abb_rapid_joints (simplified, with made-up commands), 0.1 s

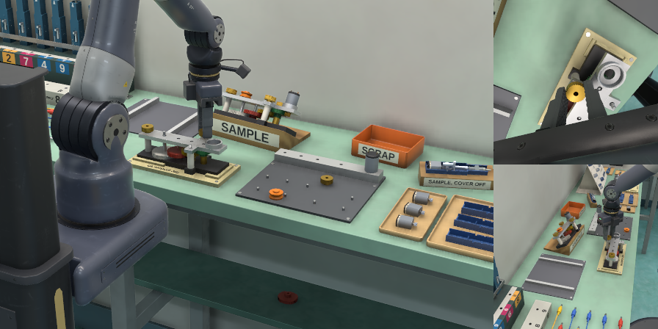R joints 6 26 106 0 48 40, 418 -38 82, -1 0 -100, -72 -70 1, 26. Torso joints 561. Base. Camera -1055 -851 782, 82 39 -42, 44 -90 1
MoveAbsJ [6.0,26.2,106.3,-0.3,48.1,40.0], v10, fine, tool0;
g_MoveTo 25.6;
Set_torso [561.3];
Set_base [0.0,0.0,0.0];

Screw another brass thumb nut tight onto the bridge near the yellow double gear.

MoveAbsJ [6.1,26.0,106.7,0.1,47.3,66.6], v20, fine, tool0;
g_MoveTo 0.0;
Set_base [0.1,0.0,0.0];
